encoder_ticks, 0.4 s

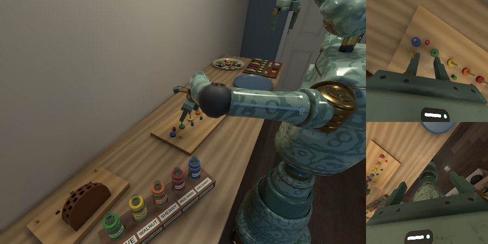R joints 164 57 -115 107 -106 148 -156, 310 -302 461, 0 0 -100, -56 -83 0, 110. L joints 105 39 -112 99 -131 81 58, 558 223 124, 36 11 -92, 28 -96 0, 36. Torso joints 382. Base. Camera 131 814 653, 47 -64 -61, -82 -58 -2
3919,2696,738,3262,847,3736,277,110,3243,2493,773,3172,559,2974,2708,36,382,0,0,2048

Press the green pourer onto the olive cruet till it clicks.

3919,2696,738,3262,847,3736,277,110,3193,2420,783,3087,537,2942,2732,36,382,0,0,2048
